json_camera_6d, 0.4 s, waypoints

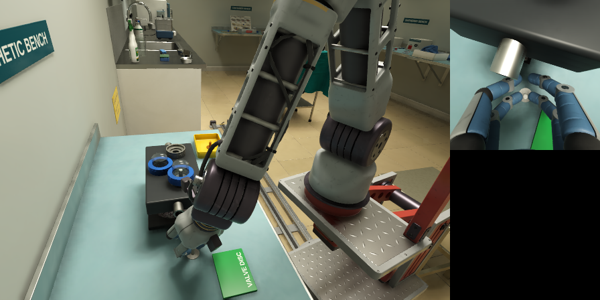R -78 197 551, -32 55 77, 82 -25 51, 9, tips 18 -12 146, 18 13 146, -18 13 146, -18 -12 147. Base. Camera 490, 6 -86 -51
{"arm": {"position": [-0.078, 0.197, 0.551], "rotation": [-0.476, -0.797, 0.372, 0.820, -0.250, 0.514], "gripper": 0.009, "thumb": [0.018, -0.012, 0.146], "index": [0.018, 0.013, 0.146], "middle": [-0.018, 0.013, 0.146], "ring": [-0.018, -0.012, 0.147]}, "base": [0.000, 0.000, 0.000]}

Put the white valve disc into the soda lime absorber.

{"arm": {"position": [-0.078, 0.197, 0.551], "rotation": [-0.476, -0.796, 0.372, 0.820, -0.250, 0.514], "gripper": 0.000, "thumb": [0.018, -0.005, 0.146], "index": [0.018, 0.006, 0.146], "middle": [-0.018, 0.013, 0.147], "ring": [-0.018, -0.011, 0.146]}, "base": [0.000, 0.000, 0.000]}
